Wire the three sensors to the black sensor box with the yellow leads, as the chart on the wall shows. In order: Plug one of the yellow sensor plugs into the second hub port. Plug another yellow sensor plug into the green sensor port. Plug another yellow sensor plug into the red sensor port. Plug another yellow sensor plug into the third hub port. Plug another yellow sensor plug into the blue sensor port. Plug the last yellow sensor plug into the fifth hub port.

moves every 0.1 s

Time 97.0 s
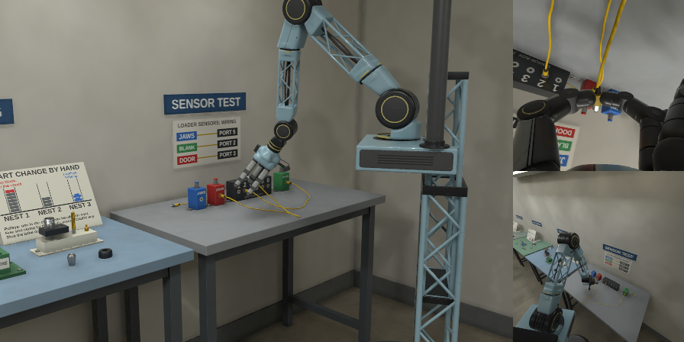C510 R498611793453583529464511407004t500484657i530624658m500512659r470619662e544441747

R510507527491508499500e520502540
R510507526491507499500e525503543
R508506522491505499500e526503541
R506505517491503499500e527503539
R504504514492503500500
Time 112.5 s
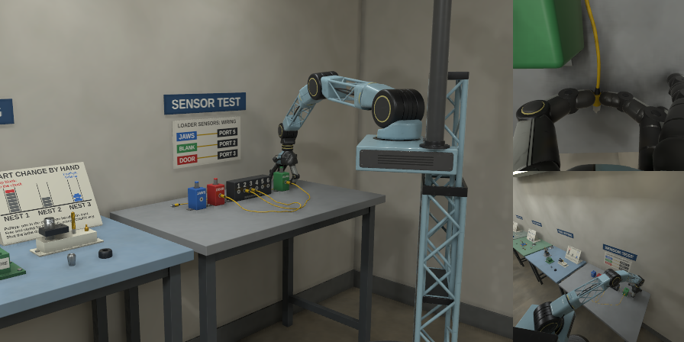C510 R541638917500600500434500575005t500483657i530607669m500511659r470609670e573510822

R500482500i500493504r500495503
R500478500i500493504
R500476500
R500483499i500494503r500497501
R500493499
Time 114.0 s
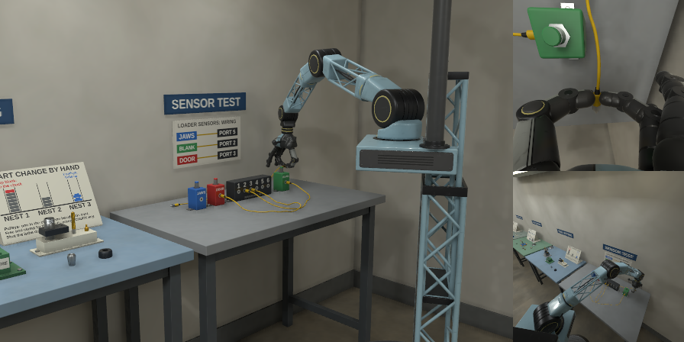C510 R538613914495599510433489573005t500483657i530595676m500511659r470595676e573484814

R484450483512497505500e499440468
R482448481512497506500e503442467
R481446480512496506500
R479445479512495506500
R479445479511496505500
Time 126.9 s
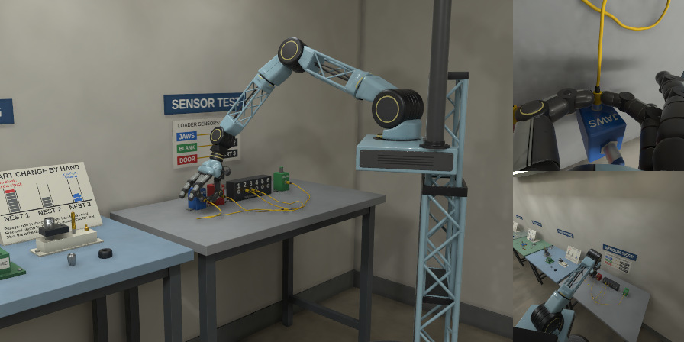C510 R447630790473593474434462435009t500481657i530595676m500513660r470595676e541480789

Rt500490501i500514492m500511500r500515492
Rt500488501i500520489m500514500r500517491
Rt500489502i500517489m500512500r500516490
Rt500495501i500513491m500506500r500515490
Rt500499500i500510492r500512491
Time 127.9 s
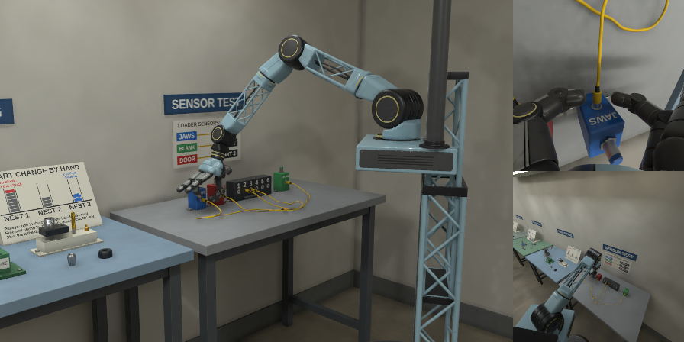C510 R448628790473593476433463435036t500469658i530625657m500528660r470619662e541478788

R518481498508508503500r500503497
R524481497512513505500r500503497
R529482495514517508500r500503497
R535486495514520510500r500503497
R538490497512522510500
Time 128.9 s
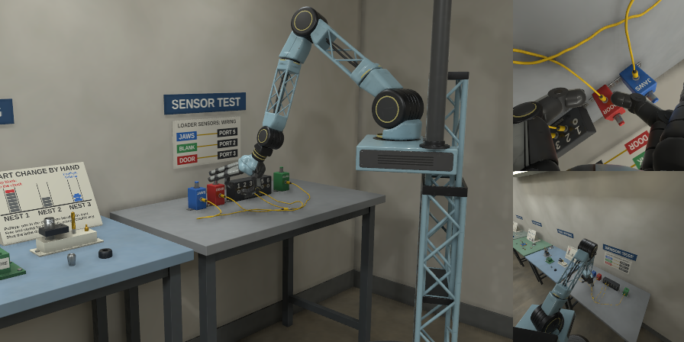C510 R482619789449582527414452482036t500470658i530625657m500528660r470621661e553452778

R541503498491523508500r500505496
R540503499489523506500
R540503500487523505500e528504527
R538503499486522504500r500502498e531502525
R538502500485522501500e530498519
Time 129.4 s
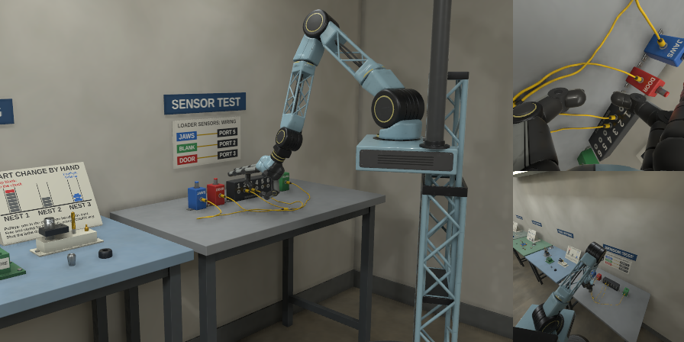C510 R503620788453583530421445528036t500470658i530625657m500528660r470623659e566454790

R537502500484521498500e526491508
R535501500483520495500e520484499
R534503501483518491500e509480486
R531503501483517488500e493476472
R524503500485514488500e482479466
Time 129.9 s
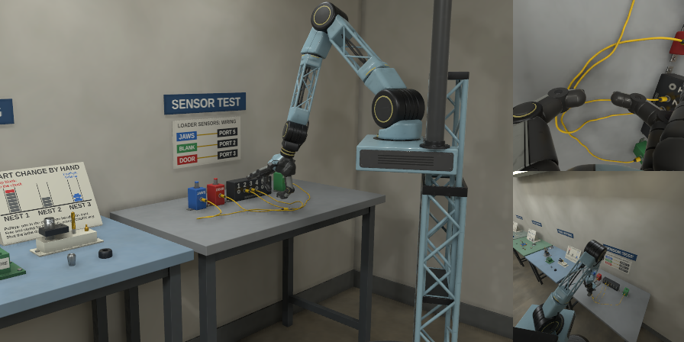C510 R521622788473595517432468566036t500470658i530625657m500528660r470623659e573447788

R516503500489510490500e479486470
R512505500493507492500e476492473
R510505500494506493500e471495471
R510506499495505493500e466496467
R510506499495505494500
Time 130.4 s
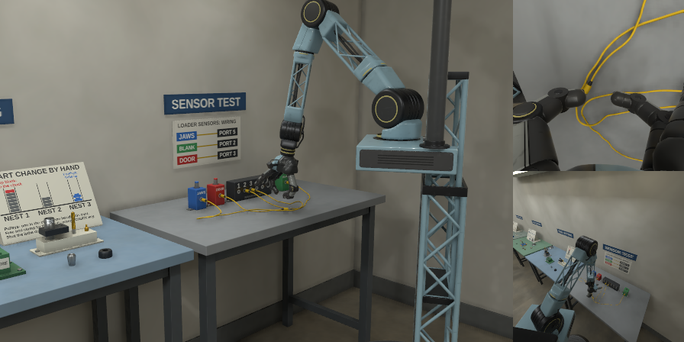C510 R527624788487599508438486577036t500470658i530625657m500528660r470623659e563443776

R509509501495506494500
R508512501495507493500e455510463
R507515500496507493500e457516469
R507518500497506493500e464519478
R505518500497505495500e470520485
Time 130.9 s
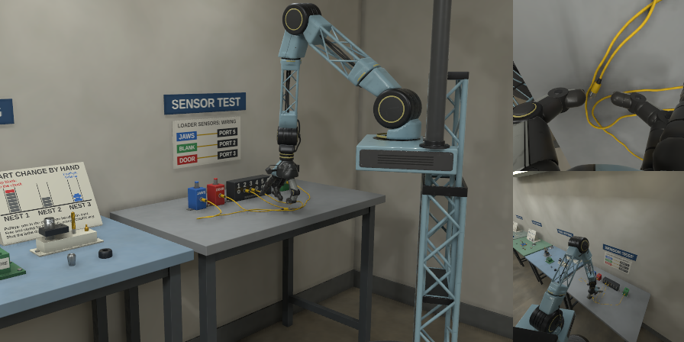C510 R531631788498600501446498584036t500470658i530625657m500528660r470623659e544448762

R502514500498503496500e479516491
R501507500e489508495
hold
hold
Rr500502498
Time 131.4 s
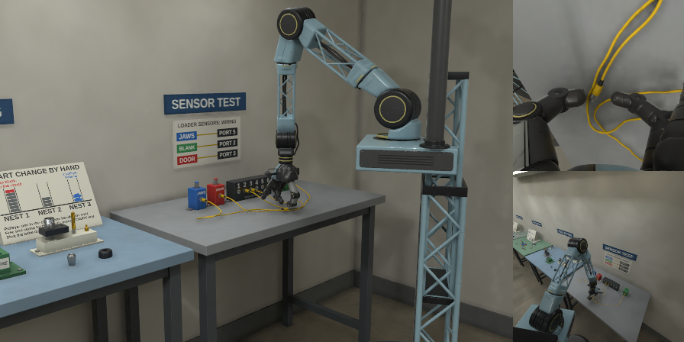C510 R532634788500600499448501585036t500470658i530625657m500528660r470623659e539452759

R500502499m500499500
R500504499t500504499i500497502m500494498r500501499
R500505499t500502500i500501500m500498500r500502498
R500506499501500500500t500503499i500500501m500496499
R501506499t500499500i500502499m500500501r500503497
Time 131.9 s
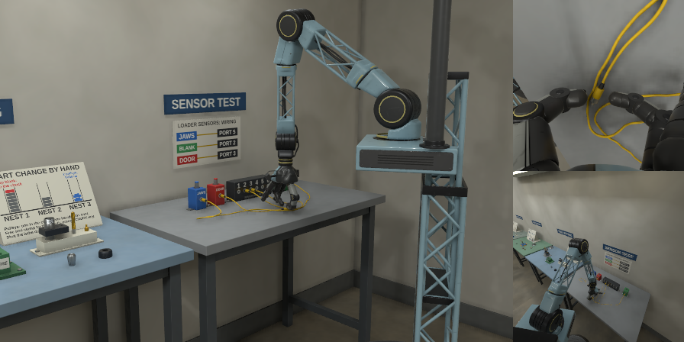C510 R532636787500600500448500585029t500472657i530625657m500525659r470621660e539454761

R501506500t500501499i500499501m500497499r500503497
R500506500t500500501i500500499m500501501r500505496
R500506500i500500499
R500506500i500501499r500503497
R500506500m500501500
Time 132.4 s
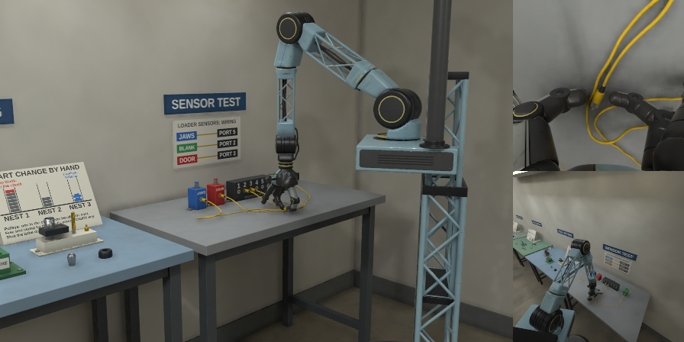C510 R532639787500600501448500585030t500472658i530625657m500525660r470625657e539456765

R500506500
R500506500
R500500500
R500499500t500500501
hold
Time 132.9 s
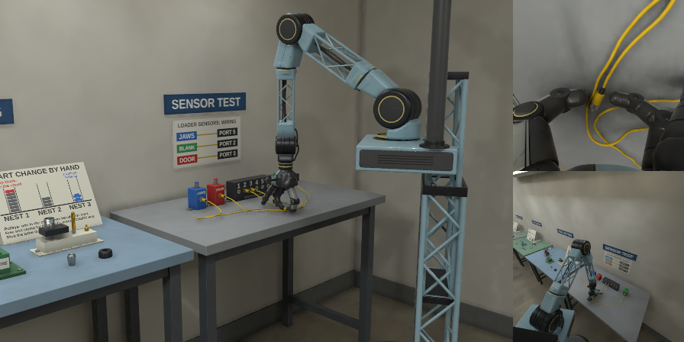C510 R532640787500600500448500585030t500472658i530625657m500526660r470625657e539457765

hold
hold
hold
Rt500503500m500497500
Rt500505500m500495500
Rm500495500
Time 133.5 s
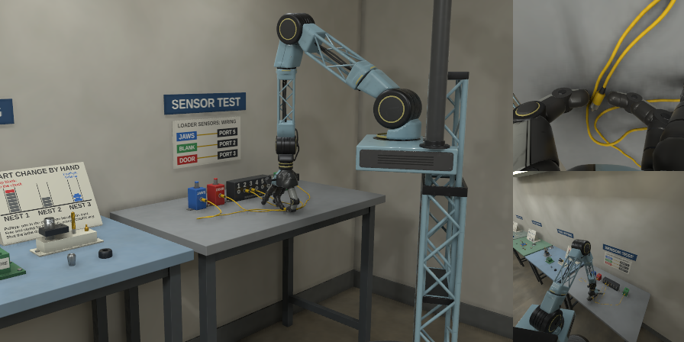C510 R532640787500600500448500585024t500475658i530625657m500522660r470625657e539457766

Rt500504500m500495500
Rt500503500m500495500
Rt500503500m500495500
Rt500503500m500495500
Rt500504500m500495500
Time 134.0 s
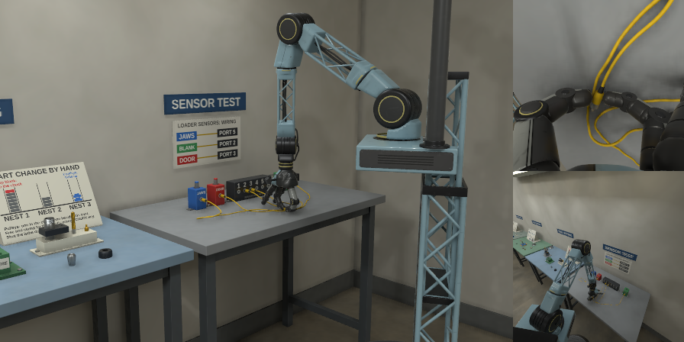C510 R532640787500600500448500585013t500479658i530625657m500516660r470625657e539457766

Rt500504500m500501500
Rt500505500
Rt500505499
Rt500505499
Rt500505499
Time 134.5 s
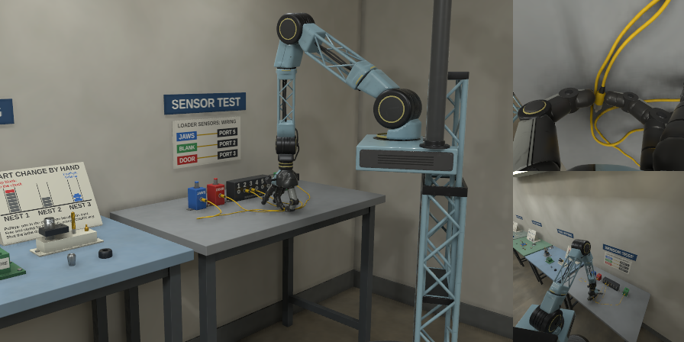C510 R532640787500600500448500585012t500483659i530625657m500519661r470625657e539457765

hold
Rt500505499
Rt500502498i500499501m500494497r500499501
Rt500509494i500494505m500482491r500494505
Rt500515489i500493506m500473483r500493506
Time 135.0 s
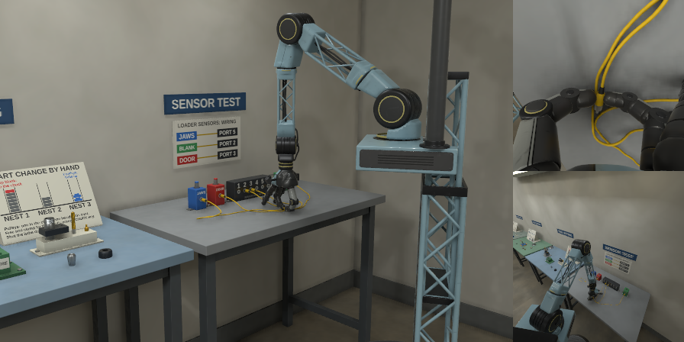C510 R532640787500600500448500585008t500485659i530621660m500516658r470621660e539457765

R500500500t500518487i500492506m500472482r500492506
R500498500t500519487i500492506r500492506
R500495500i500492506r500492506
R501492500i500492505r500492505
R500488500i500492505r500492505
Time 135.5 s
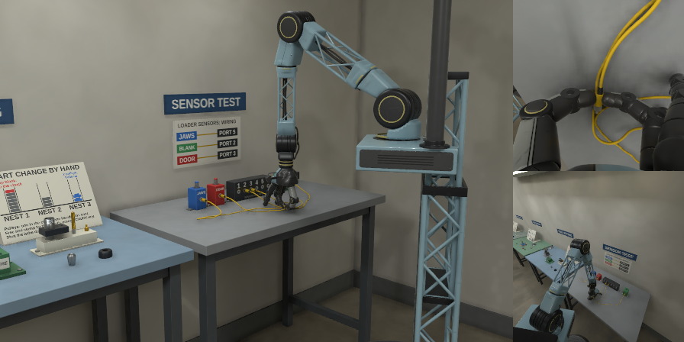C510 R532637787500600500448500585006t500485658i530609668m500514657r470609668e539455764

R500484500i500492505r500492505
R500480500i500492505m500474484r500492505
R500477499i500492505r500492505
R500479500i500493504r500493504
hold
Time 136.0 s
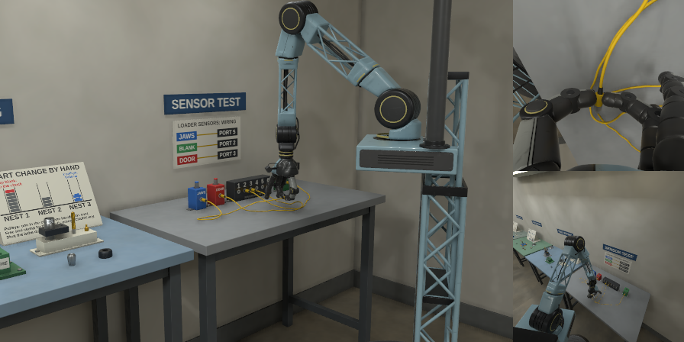C510 R532627787500600501448499585006t500486658i530598675m500515657r470598675e541448755

R500497500
hold
hold
hold
R500493502500499501500
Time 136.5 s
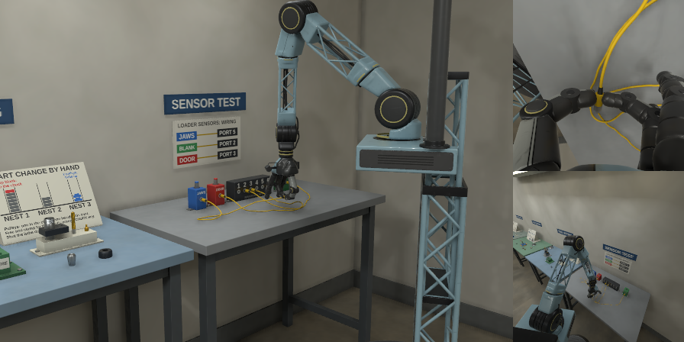C510 R532627787500600500448500585006t500486658i530597676m500515657r470597676e540447753

R500485504500498502500
R500483508501495504500e518485505
R499486512501491506500e526486518
R499490514502489506500
R499494513502490506500
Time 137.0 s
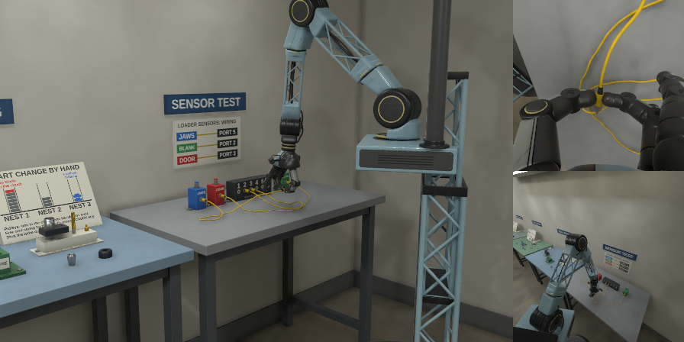C510 R531620793492600502437493578006t500486658i530597676m500515657r470597676e550441759

R500497510503492505500
R499499511503493505500
R499499511503492505500
R500499511503492505500
R500499511504492505500
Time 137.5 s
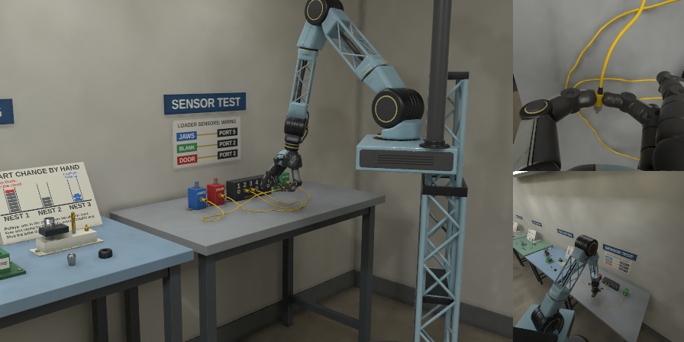C510 R531620798483598506428484568006t500486658i530597676m500515657r470597676e566440775

R499500511505491505500
R499500512505490505500
R499501512505490505500e533509529
R498501513506488505500e531510527
R497502517509483505500
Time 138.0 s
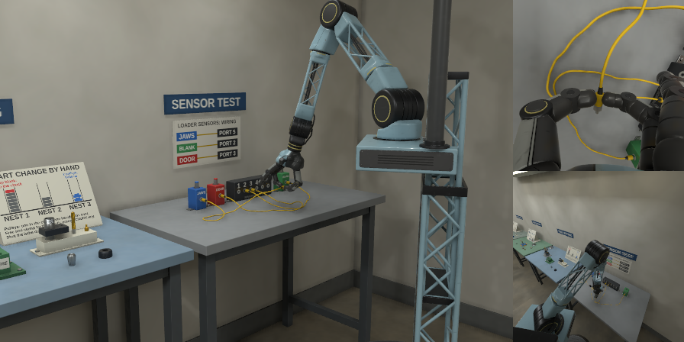C510 R530620804474596511418472550006t500486658i530597676m500515657r470597676e583443790

R498502523511479504500
R498503526510476503500
R497502525509475501500
R497502525509474500500
R497502525508474500500
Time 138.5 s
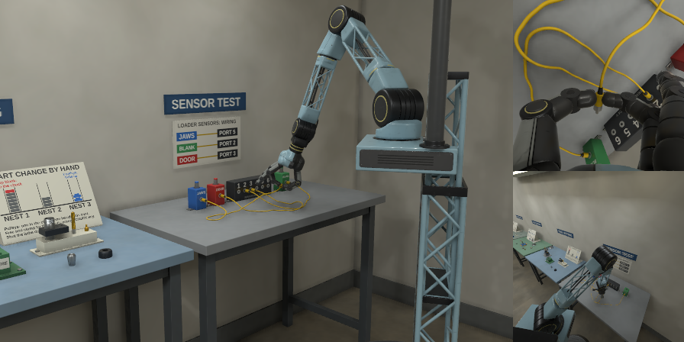C510 R528621815466593514407465510006t500486658i530597676m500515657r470597676e592449799

R497503527506474500500
R497503527504474500500
R496503527501474501500
R496504527498474502500
R497505528495475504500
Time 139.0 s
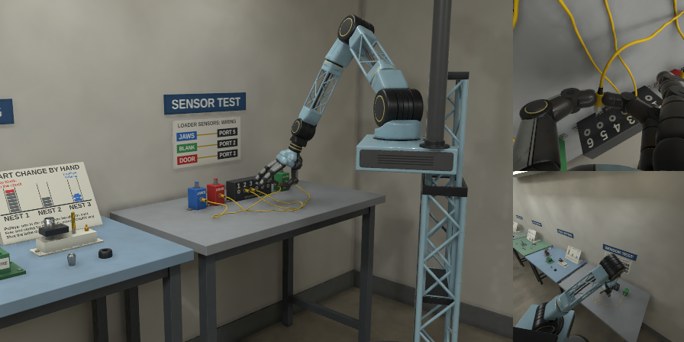C510 R526623830461592499415464462006t500486658i530597676m500515657r470597676e603457809

R496505527492476506500e547543534
R495506525489478508500e544550533
R493506524487480510500e534556531
R492509523485481511500e521560528
R491509521484483512500e508562525
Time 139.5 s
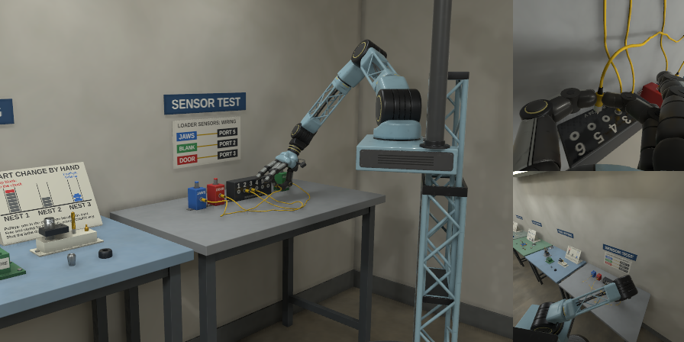C510 R523627842454582465441443443006t500486658i530597676m500515657r470597676e621481824

R490509517484486512500e503561521
R490508514487490510500
R490508511490493507500
R491507508493496505500
R494504504
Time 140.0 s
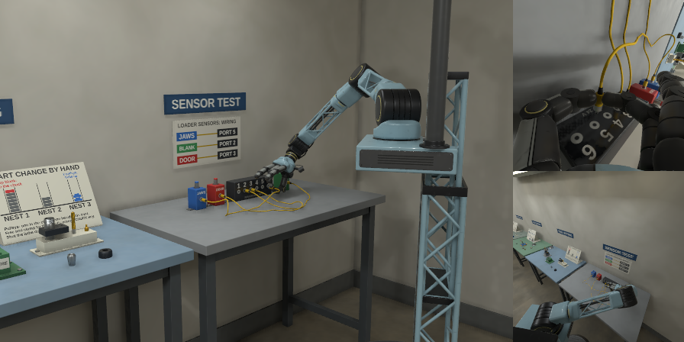C510 R519631848451567444457426448006t500486658i530597676m500515657r470597676e620506832

hold
hold
hold
hold
hold
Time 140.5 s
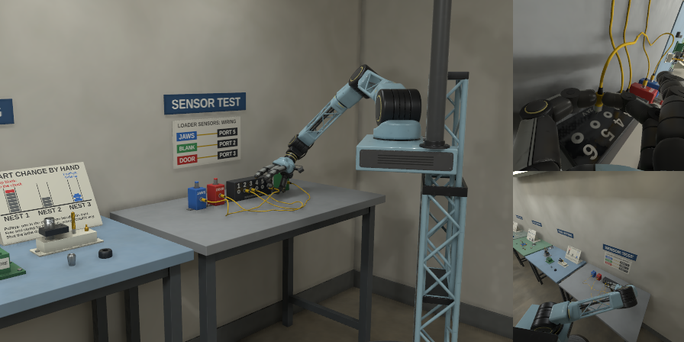C510 R519630848451567444457426448006t500486658i530597676m500515657r470597676e620507832

R498500502
R496500503500499500500
R495500504499499499500
R495500503499499499500
R495501503499499499500
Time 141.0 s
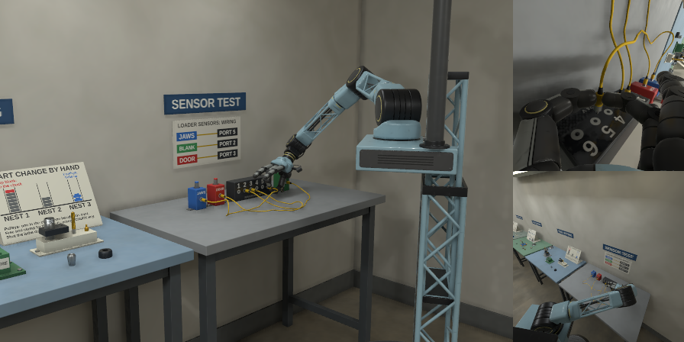C510 R517631849452567443457426448006t500486658i530597676m500515657r470597676e617508832

R495501504500498499500
R495500504
R495500504499499499500
R495500504
R495500504
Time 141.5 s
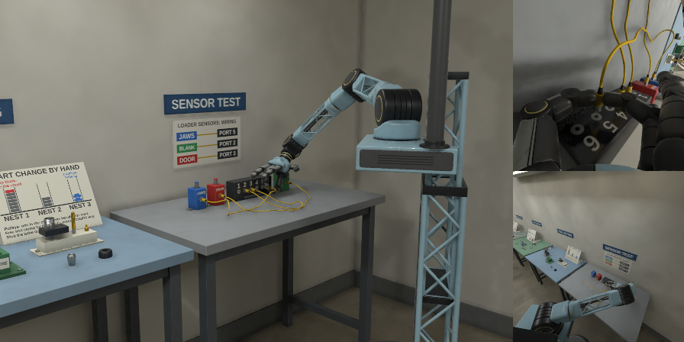C510 R514631852454567441457426448006t500486658i530597676m500515657r470597676e613511832

R495500504
R496500504
R496500504
R495500504
R495500505
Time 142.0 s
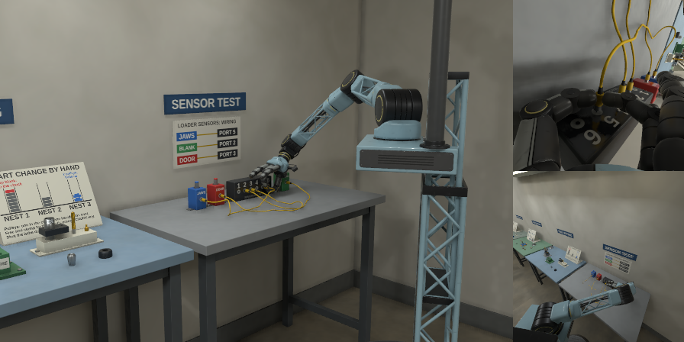C510 R513631853454567441457426448006t500486658i530597676m500515658r470597676e611513832

R494500506
R493499507
R492499508
R492499507
R492499508
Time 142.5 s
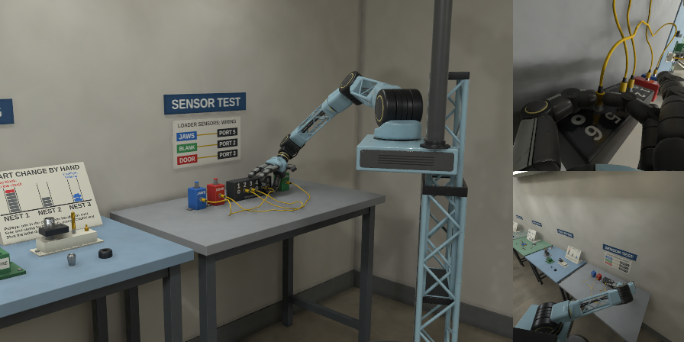C510 R512631854454567441457426449006t500486658i530597676m500515658r470597676e609514832

R499501501
R500500500
hold
hold
hold
hold
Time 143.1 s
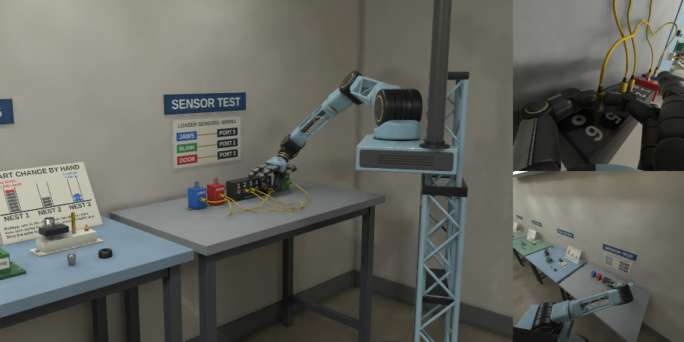C510 R512631854454567442457426449005t500486658i530597676m500515658r470597676e610514832

R499498499
hold
hold
hold
Rt500509495m500485493
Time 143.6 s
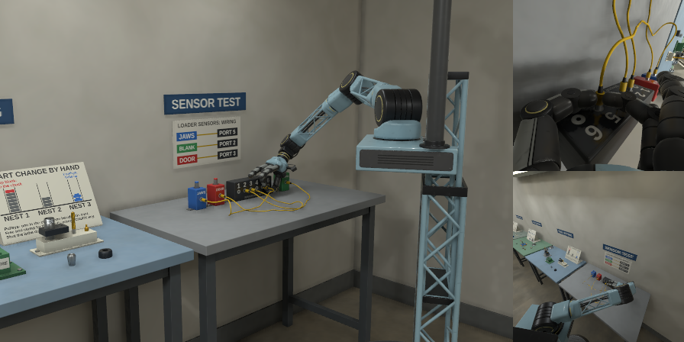C510 R512631854454567442457426449005t500486658i530597676m500515658r470597676e610513832

Rt500501500m500499500
Rt500499500m500499500
R500500499m500500499
R500500499t500500499m500500499
Rt500499499m500501499
Rt500495499i500502499m500505500r500502499
Rt500489500i500514492m500510501r500514492
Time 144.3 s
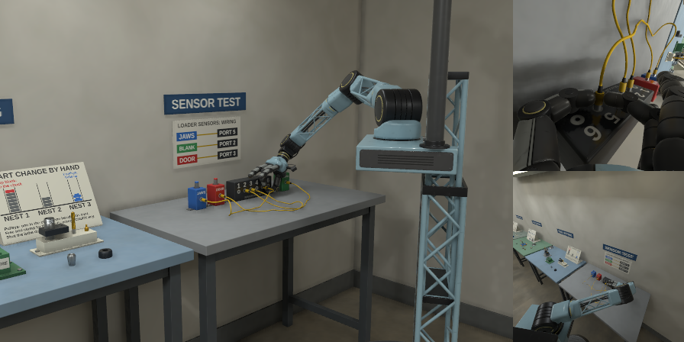C510 R512631854454567442457426448012t500482658i530597676m500518658r470597676e610513832

Rt500483501i500517490m500512501r500520487
Rt500483499i500516490m500509501r500520486
Rt500487499i500513490m500504501r500514489
Rt500491499i500510492m500500501r500509493
Ri500505496
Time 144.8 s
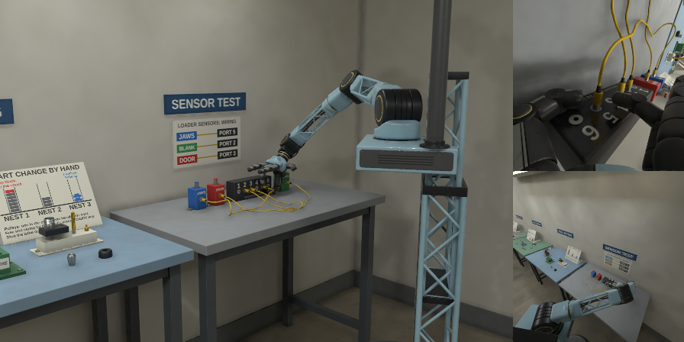C510 R511630854454567442457426448040t500466656i530618663m500529660r470622659e610513832

Rt500495501i500505496
Rt500496502i500504496r500501499
Rt500497503
R503500501500500501500i500503497
R508496503501500501500t500498503i500505496
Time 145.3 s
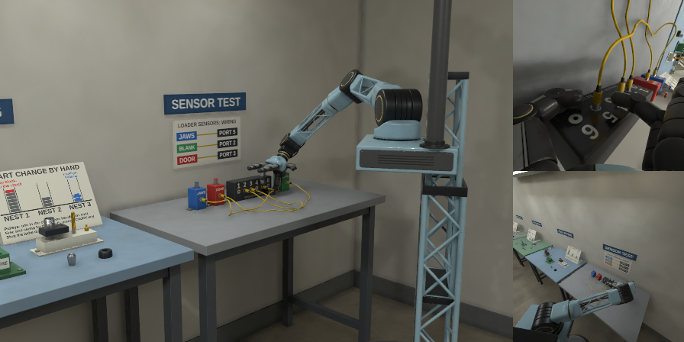C510 R512630854454568442457426448039t500466657i530621660m500528660r470625657e610512832

R511491503505501500500
R512488502511502498500t500502501i500502498
R512486501517504497500t500505500e517452491
R513485499521505497500t500505499e518444487
R513482498523505497500e513438481
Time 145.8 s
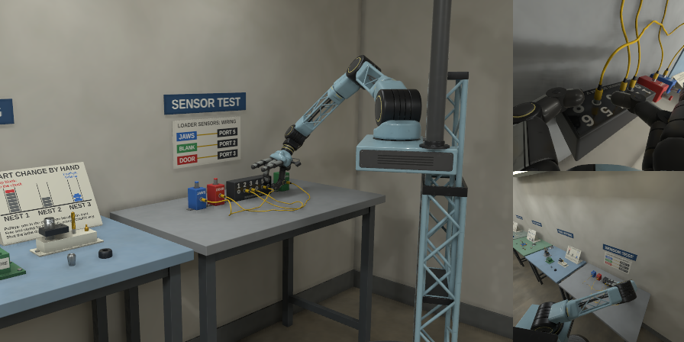C510 R518625856454579460452440436037t500468659i530625657m500528660r470625657e618494829

R513480496524505496500
R512480492524505496500
R510478489523505496500
R509477486522505496500
R507475482520505497500
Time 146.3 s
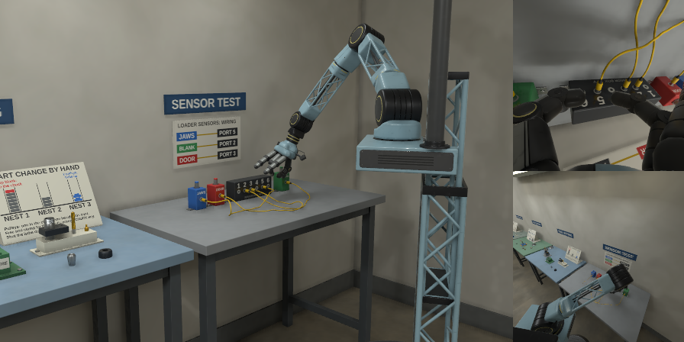C510 R523615853457590499443473422036t500469658i530625657m500528660r470625657e614462814

R507473478519504497500
R508471476518504497500
R508468474518504498500
R508467473517504498500e462455442
R509468475516504497500e465462444
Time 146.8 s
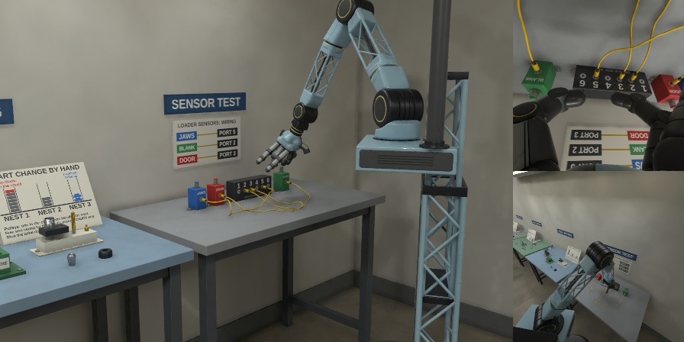C510 R528600841461587531437499422036t500469658i530625657m500528660r470625657e597436788

R508471477515504497500e468469447
R506476481511503498500e474477454
R505482486507502498500
R503490493
R500497498501500499500
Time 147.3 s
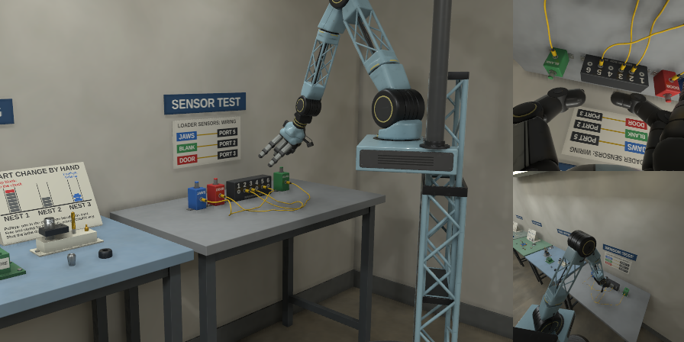C510 R531588833464581547434514426036t500469658i530625657m500528660r470625657e588425769

hold
hold
R500500499
hold
hold
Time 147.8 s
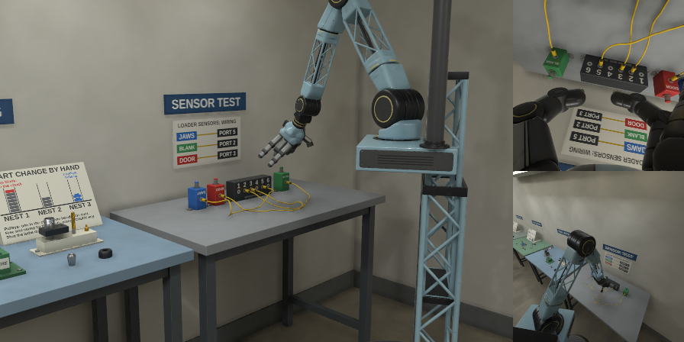C510 R531588833465581547434514426036t500469658i530625657m500528660r470625657e588425769

hold
hold
hold
hold
hold
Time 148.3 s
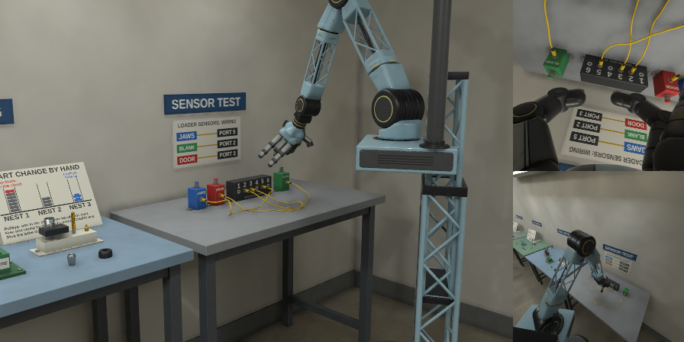C510 R531588833465581547434514426036t500469658i530625657m500528660r470625657e588425769

hold
hold
hold
hold
hold
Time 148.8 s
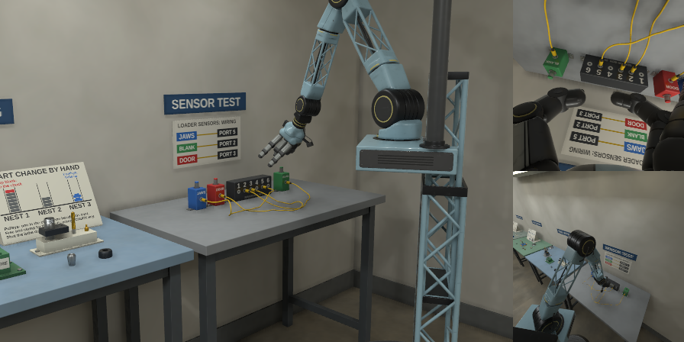C510 R531588833465581547434514426036t500469658i530625657m500528660r470625657e588425769

done
